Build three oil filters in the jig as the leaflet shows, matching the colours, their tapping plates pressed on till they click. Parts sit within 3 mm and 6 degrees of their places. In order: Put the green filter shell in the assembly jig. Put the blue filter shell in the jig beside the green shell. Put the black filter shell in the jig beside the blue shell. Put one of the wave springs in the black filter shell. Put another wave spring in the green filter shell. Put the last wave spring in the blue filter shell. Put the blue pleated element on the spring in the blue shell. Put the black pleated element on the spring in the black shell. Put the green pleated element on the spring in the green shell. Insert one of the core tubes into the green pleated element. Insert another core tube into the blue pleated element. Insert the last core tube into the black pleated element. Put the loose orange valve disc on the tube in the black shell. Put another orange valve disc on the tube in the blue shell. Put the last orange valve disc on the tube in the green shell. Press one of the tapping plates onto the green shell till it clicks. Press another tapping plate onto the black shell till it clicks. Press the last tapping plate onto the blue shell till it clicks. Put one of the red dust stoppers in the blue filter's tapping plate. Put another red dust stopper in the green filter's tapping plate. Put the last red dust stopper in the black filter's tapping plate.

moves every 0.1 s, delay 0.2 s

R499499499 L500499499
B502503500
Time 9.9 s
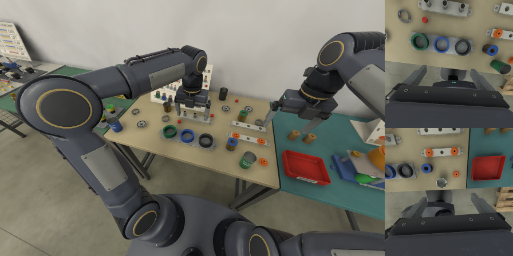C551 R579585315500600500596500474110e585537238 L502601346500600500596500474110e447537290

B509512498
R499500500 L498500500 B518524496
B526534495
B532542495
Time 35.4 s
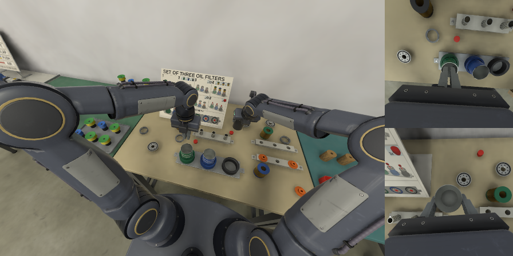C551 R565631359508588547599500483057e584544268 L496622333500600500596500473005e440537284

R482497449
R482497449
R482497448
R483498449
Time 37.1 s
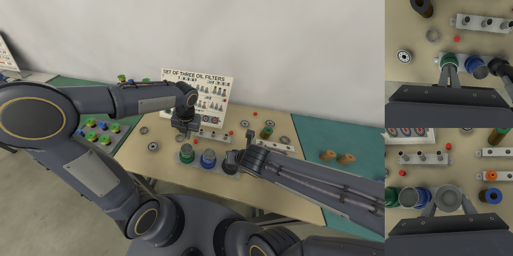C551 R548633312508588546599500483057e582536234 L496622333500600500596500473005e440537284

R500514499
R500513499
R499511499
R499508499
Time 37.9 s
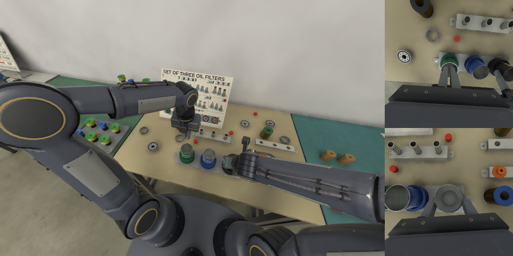C551 R548642312508588546599500483057e581536242 L496622333500600500596500473005e440537284

hold
hold
hold
hold
hold
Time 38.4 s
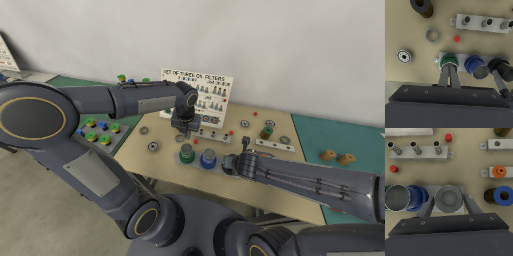C551 R548642312508588546599500483074e581536242 L496622333500600500596500473005e440537284

R500493499
R500480499
R503465501
R508454503499500500500
R519456508497500501484
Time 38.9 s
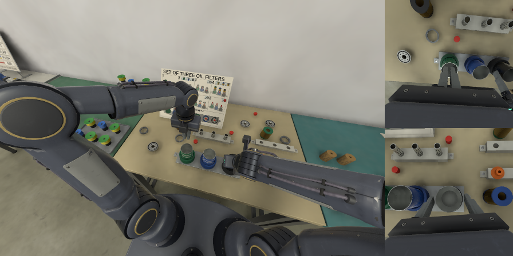C551 R549634312508588546598500483074e582536235 L496622333500600500596500473005e440537284

R533467514495500501500
R543485520494500501475
R548499523493500501500
R550508523493500501465
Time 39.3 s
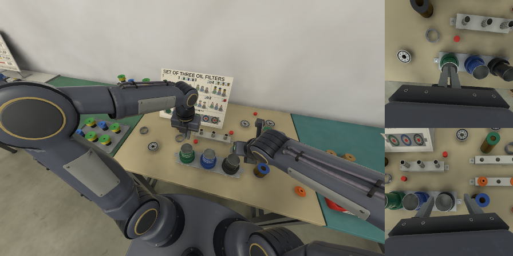C551 R558621316507590542599501483074e583537226 L496622333500600500596500473005e440537284

R550512522493500500500
R550514522493500500480
R549514522492500501500
R549513521492500501491
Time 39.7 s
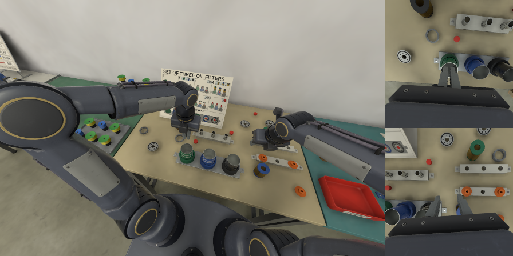C551 R582625327505595530598500483029e584537238 L496622333500600500596500473005e440537284

R549513521492500501500
R548513521493500500491e517515538
R548513522493500500500
R550513522493500501497
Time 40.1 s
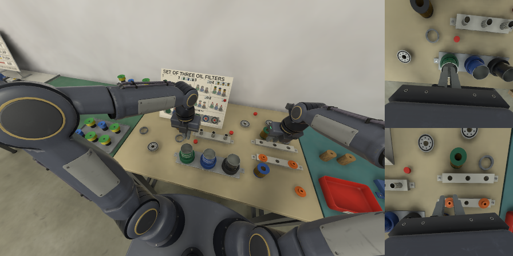C551 R603631336503598519599500483011e590541255 L496622333500600500596500473005e440537284

R548513522493500501500
R547515521494500501500
R546519521494500500500
R540523518494500500500
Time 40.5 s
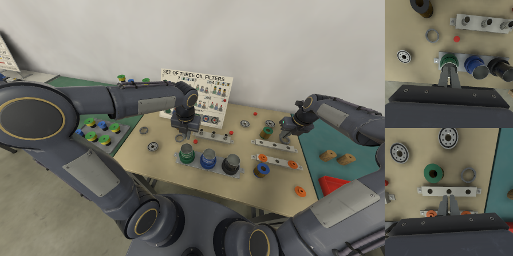C551 R621636345501600509599501483005e598553271 L496622333500600500596500473005e440537284

R525524511495500500500
R514519505497500500500
R505508502
hold
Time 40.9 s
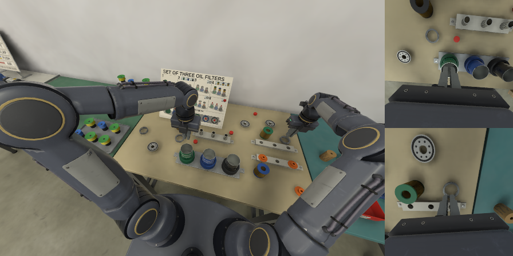C551 R636646351500600500599501483005e603566283 L496622332500600500596500473005e440537284

R499499499
hold
R498506499
R497517499
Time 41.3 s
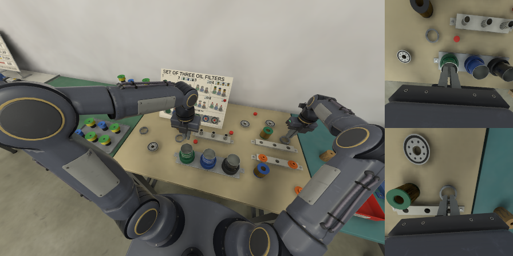C551 R637648351500600500599500483005e603566283 L496622332500600500596500473005e440537284

R497522498
R499517499
R499510499500500500514
hold
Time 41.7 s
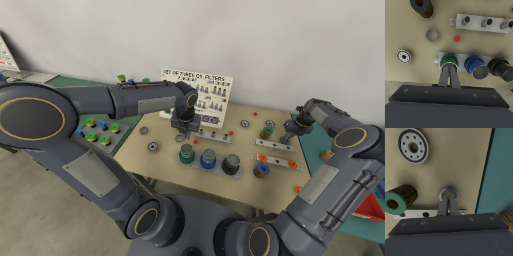C551 R636654351500600500599500483005e604568285 L496622332500600500596500473005e440537284

hold
hold
R498493498
R495482497
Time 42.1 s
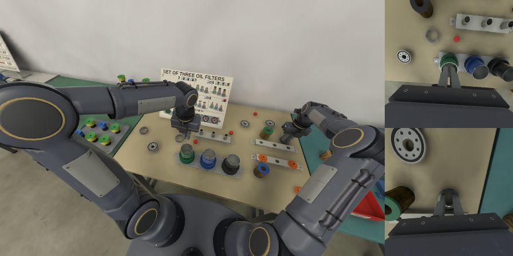C551 R636656351500600500599500483017e604569285 L496622332500600500596500473005e440537284

R485473493
R470470486
R459474480
R454480478
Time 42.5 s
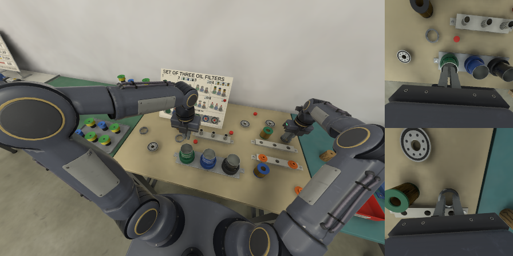C551 R632649349500600500599500483017e601561280 L496622332500600500596500473005e440537284

R452485477
R451488477
R450489477
R451489477
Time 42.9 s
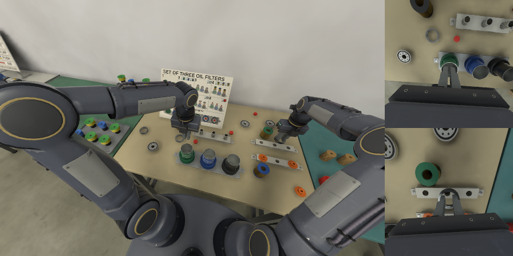C551 R612641340500600501599500483017e593549269 L496622332500600500596500473005e440537284

R450489476
R450489476
R451490476
R451490477
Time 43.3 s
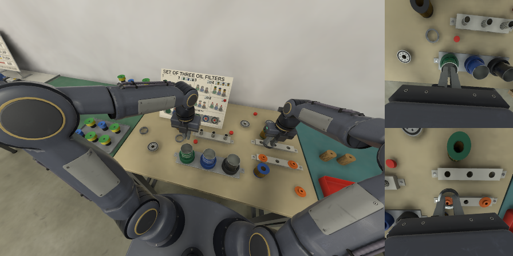C551 R589636330500600501599500483017e587542260 L496622333500600500596500473005e440537284

R452490477
R451489477
R450490476
R450491476
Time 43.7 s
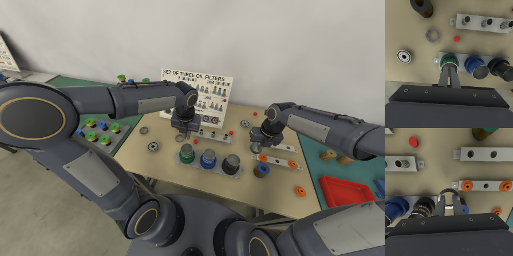C551 R571633322500600501599500483017e583538252 L496622333500600500596500473005e440537284

R455494479
R466499484
R478502489
R490501494
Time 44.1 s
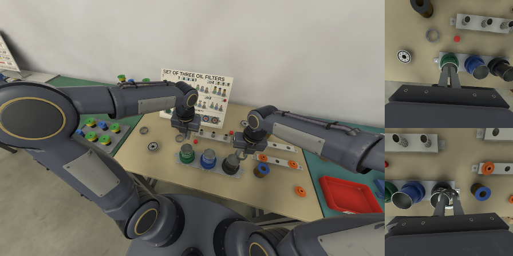C551 R552630313500600501599500483017e580537249 L496622333500600500596500473005e440537284

hold
hold
hold
R501505500
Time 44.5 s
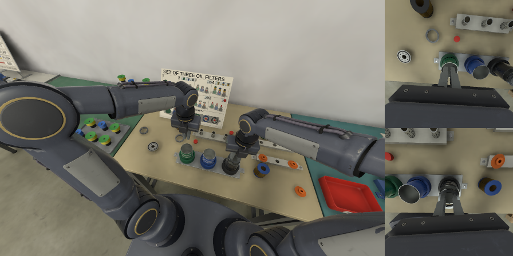C551 R548631311500600500599500483017e580536249 L496622333500600500596500473005e440537284

R501510500
R501516499
R500520499
R500525499
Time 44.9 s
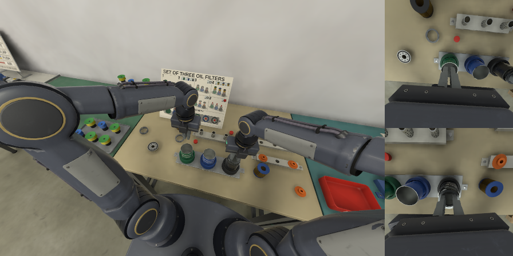C551 R548635311500600500599500483017e579537251 L496622333500600500596500473005e440537284

R500528499
R500529499
R500527499
R500522499
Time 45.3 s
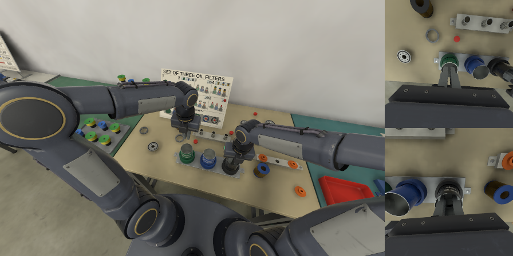C551 R548648311500600500599500483017e578538258 L496622333500600500596500473005e440537284

R500516499
R500508499
hold
hold
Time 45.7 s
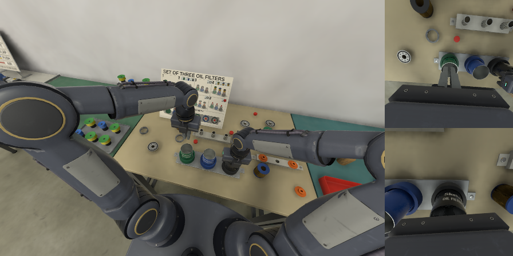C551 R548653311500600500599500483017e577540264 L496622333500600500596500473005e440537284

R500499499500500500491
hold
hold
R500500500500500500494
R500498500 L498500500
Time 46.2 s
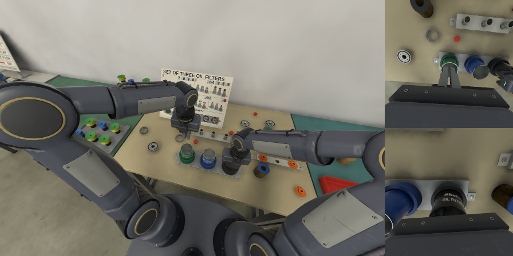C551 R548653311500600500599500483006e577540263 L496622333500600500596500473005e440537284

R500489499 L490503505
R499477499 L478507511
R499463499 L466510517
R500454499 L458513522
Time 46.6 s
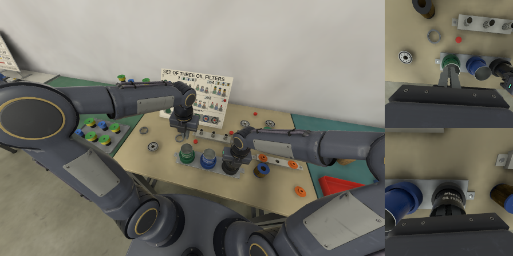C551 R548649311500600500599500483009e578539260 L491624335500600500596500473005e439537284

R501450499 L454514524
R503450499500500500534 L453514525
R508451498 L453514525
R515454496500500500540 L453514525
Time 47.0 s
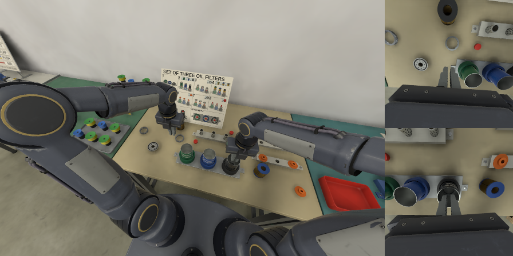C551 R549626311500600501599501483011e580536247 L471630347500600500596499473005e437538285

R528471493499500500540 L454514524
R540488492499500499540 L453515525
R546505491500500499527 L453515525
R545514490 L453515525
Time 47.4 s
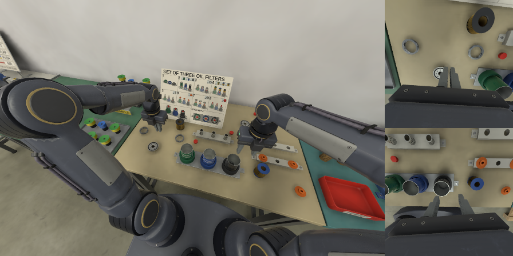C551 R560616309500600500599500483061e583536237 L454636356501600499596499473005e436540290

R538515491500500500500 L454515524
R527511494 L457517523
R515506496 L465518519
L475517513
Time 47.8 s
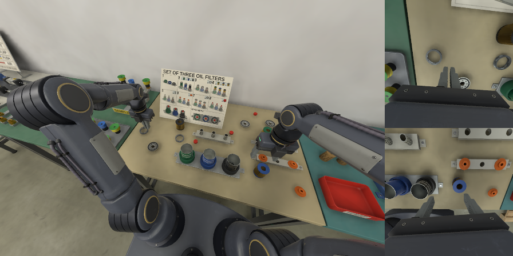C551 R576622306500600500599501483074e584537232 L433644368501600499596499473005e433545300

L487510506
R500499499
hold
hold
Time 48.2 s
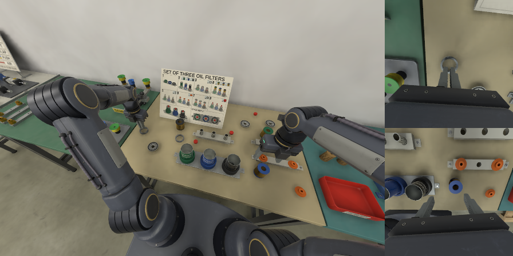C551 R577622305500600500599500483074e584537232 L428648371500600500596500473005e432548304

hold
hold
L501499499
L502499499
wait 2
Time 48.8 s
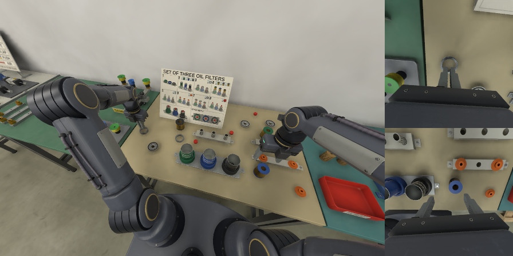C551 R577622305500600500599500483074e584537232 L428648371500600500596500473005e432548304

hold
L499511498
L499521498
L499522498
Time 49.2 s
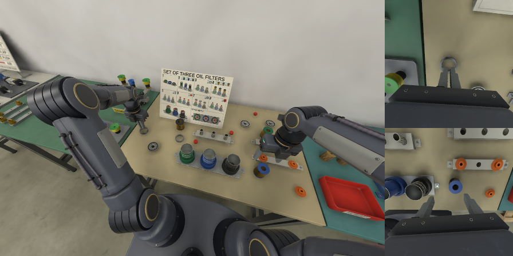C551 R577622306500600500599500483074e584537232 L428649371500600500596500473005e432548305

L500514499501500500514
L500506499
L500502498500500500500
L500499499
